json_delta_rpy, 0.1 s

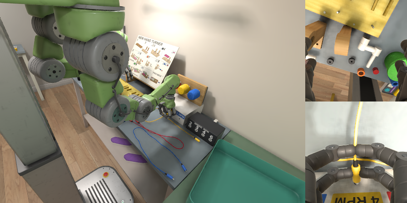R 530 -85 26, -2 0 -100, 4 100 0, 0, tips 18 -6 129, 18 5 130, -18 10 128, -18 -11 128. L 448 303 187, 0 0 -100, 34 -94 0, 126, tips 18 74 147, 18 -74 147, -18 -74 147, -18 74 147. Base. Camera -60 -540 635, 59 58 -56, 74 -67 7

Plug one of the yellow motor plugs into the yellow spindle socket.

{"right": {"position": {"x": 3.1, "y": -0.9, "z": 0.7}}}
